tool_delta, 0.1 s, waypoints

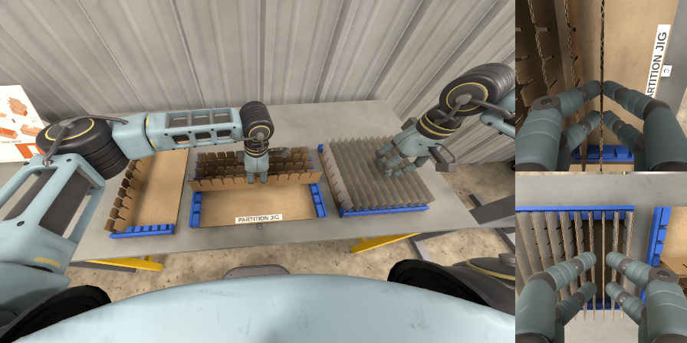R 354 392 266, 0 100 -1, -100 -1 -8, 9, tips 19 -12 131, 19 13 131, -19 13 131, -19 -13 131. L -5 481 290, -1 100 0, 8 0 -100, 0, tips 19 7 130, 19 -6 131, -19 -6 131, -19 7 131. Base. Head -4 57. Camera 593, 0 84 54, 100 0 0

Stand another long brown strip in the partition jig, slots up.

R500501500500500501499t500501500i500501501m500501501r500499501 L499500507501501500500t500490495i500517490m500518490r500482491 B500500500 E496500
